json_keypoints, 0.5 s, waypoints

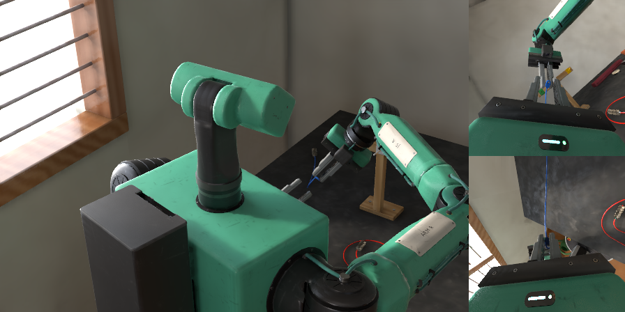R 555 238 193, -37 49 -79, 37 -70 -61, 11. L 487 235 182, 81 -28 51, 23 -65 -72, 28. Camera -618 -833 1200, 55 65 -52, 75 -66 -4
{"right": {"points": [599.3, 179.2, 288.0, 549.0, 248.7, 202.7, 560.3, 227.0, 183.9]}, "left": {"points": [390.0, 269.4, 120.0, 492.6, 219.7, 164.3, 481.7, 251.1, 198.9]}}

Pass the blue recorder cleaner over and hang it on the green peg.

{"right": {"points": [595.3, 171.5, 307.4, 542.1, 239.5, 223.5, 548.0, 225.1, 210.5]}, "left": {"points": [395.5, 256.4, 117.5, 498.1, 217.4, 170.9, 485.2, 249.2, 200.0]}}
